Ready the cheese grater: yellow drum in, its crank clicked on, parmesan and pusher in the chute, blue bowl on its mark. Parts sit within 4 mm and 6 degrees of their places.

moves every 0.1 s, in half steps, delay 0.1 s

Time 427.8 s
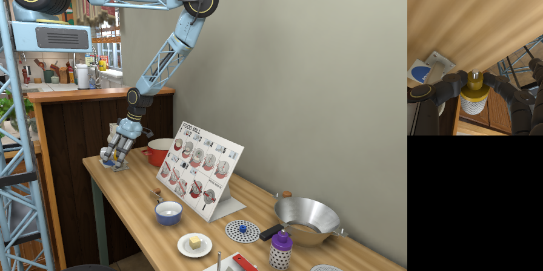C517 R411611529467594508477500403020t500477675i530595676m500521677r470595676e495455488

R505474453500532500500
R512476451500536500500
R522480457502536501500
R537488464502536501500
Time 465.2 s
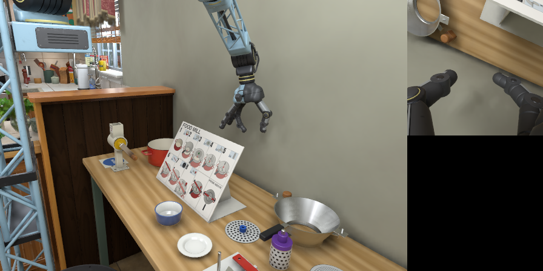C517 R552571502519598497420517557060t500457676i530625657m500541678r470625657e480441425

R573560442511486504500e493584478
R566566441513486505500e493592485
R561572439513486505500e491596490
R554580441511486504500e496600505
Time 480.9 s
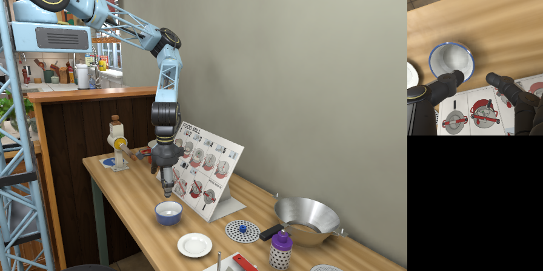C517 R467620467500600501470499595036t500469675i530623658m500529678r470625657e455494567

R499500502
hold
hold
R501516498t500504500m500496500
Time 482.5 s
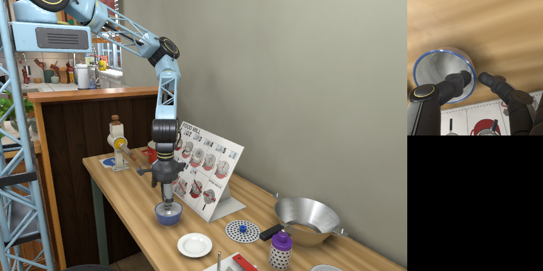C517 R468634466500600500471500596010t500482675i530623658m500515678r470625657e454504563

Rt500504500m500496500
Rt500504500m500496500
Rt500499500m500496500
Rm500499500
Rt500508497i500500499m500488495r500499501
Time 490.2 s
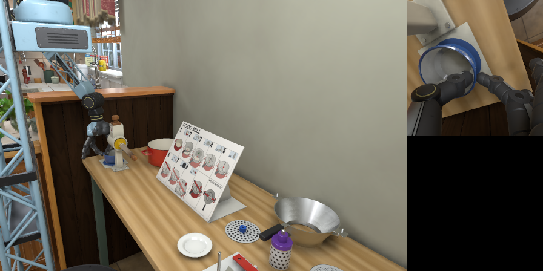C517 R370631582510599501401510490004t500484674i530597676m500512677r470595676e296469584

R500422511t500486501i500516490m500515501r500517490e504420508
R505410527i500515489r500515490e519398513
R511406540i500513490r500512492e532390516
R511404534i500511492r500509493e533388510
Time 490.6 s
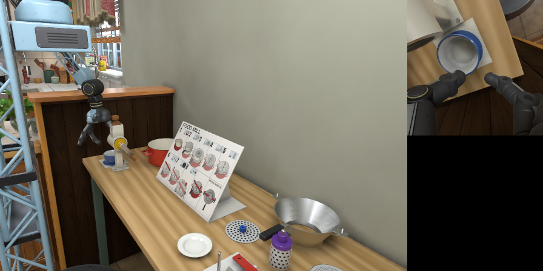C517 R370613586510599501401510490033t500471675i530615664m500527678r470615664e297452585

R506408513r500507495
R497438480i500502498
R489476455r500503498
R489510462i500503497
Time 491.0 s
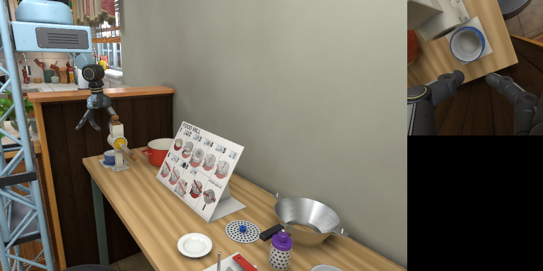C517 R370597586510600501401510490035t500470675i530622659m500528678r470624657e301432585

R493526478
R499522491
Rr500501499
hold
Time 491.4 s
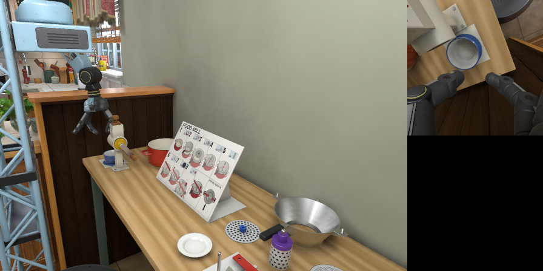C517 R369601582510599501401510490035t500470675i530622659m500528678r470623658e296437583

hold
Rr500502498
hold
hold
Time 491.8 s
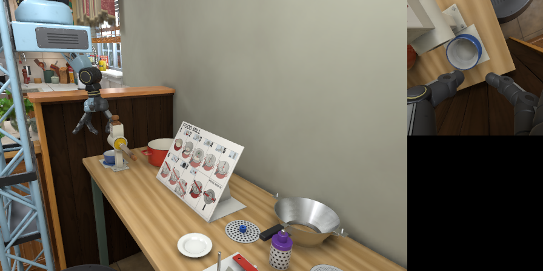C517 R369601581510599501401510490035t500470675i530622659m500528678r470623659e296437583

hold
hold
hold
hold
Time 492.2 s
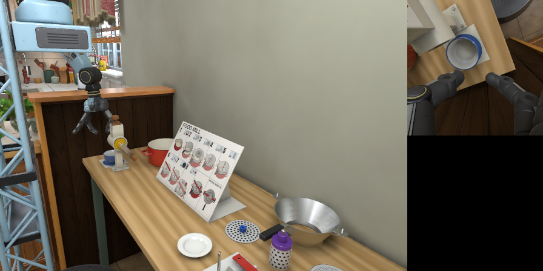C517 R369601581510599501401510490035t500470675i530622659m500528678r470623659e296437583

hold
hold
hold
hold
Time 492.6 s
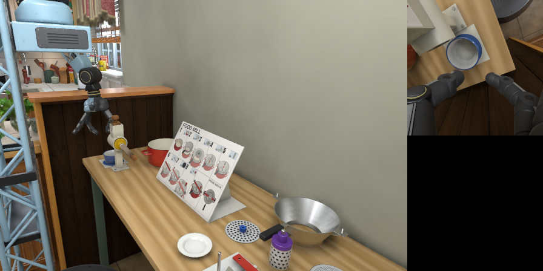C517 R369601581510599501401510490035t500470675i530622659m500528678r470623659e296437583

done
